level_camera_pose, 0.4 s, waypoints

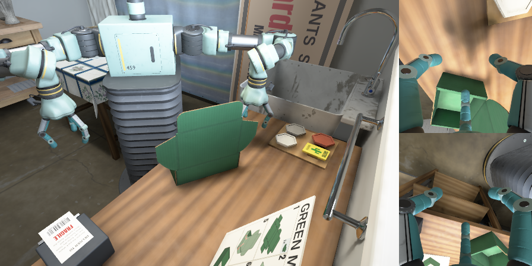R -415 444 574, 0 100 0, 71 0 70, 85, tips 0 -51 146, 44 25 147, -44 25 147. L 190 476 707, -1 100 0, 93 1 -36, 87, tips 0 52 147, 45 -26 147, -45 -26 146. Base. Camera 1362, 0 60 80, 100 0 0
R396611393500600500571500570085t500500500i500500500m500500500 L547619427499600500593501464087t500500500i500500500m500500500 B500500500

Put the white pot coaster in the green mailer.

R396611393500600500571500570086i501501500m499500500 L583628428500600500598500480089t500501500i501499500m499500500
